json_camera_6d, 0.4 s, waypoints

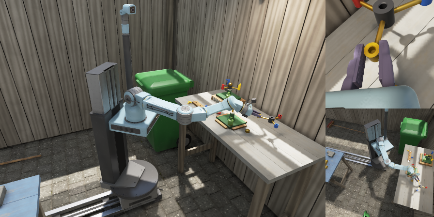R 618 45 1381, 91 41 -9, -29 46 -84, 20. Base. Camera 832, 0 -88 -48
{"arm": {"position": [0.618, 0.045, 1.381], "rotation": [0.301, -0.789, -0.535, -0.292, 0.458, -0.840], "gripper": 0.020}, "base": [0.000, 0.000, 0.000]}

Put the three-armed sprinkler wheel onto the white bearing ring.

{"arm": {"position": [0.513, -0.047, 1.464], "rotation": [0.304, -0.784, -0.541, -0.317, 0.453, -0.833], "gripper": 0.000}, "base": [0.000, 0.000, 0.000]}
